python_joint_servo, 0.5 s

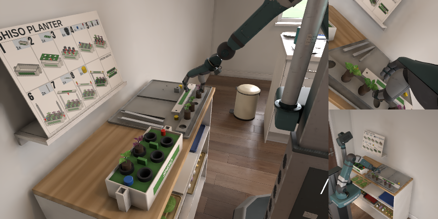R joints -90 24 116 -2 0, 41 562 986, 0 9 -100, -1 100 9, 45, tips 15 17 124, 21 76 125, 4 76 126. Torso joints 649. Base. Camera -876 309 1438, 79 35 -51, 39 -92 -4
arm.servo_j([-1.578, 0.416, 2.016, -0.027, 0.000])
arm.gripper.move(0.045)
arm.move_thumb(0.015, 0.017, 0.124)
arm.move_index(0.021, 0.076, 0.125)
arm.move_middle(0.004, 0.076, 0.126)
torso.move(0.649)
base.move(0.000, 0.000, 0.000)

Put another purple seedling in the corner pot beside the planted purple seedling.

arm.move_thumb(0.015, 0.016, 0.124)
arm.move_middle(0.004, 0.077, 0.126)
base.move(0.118, 0.001, 0.018)
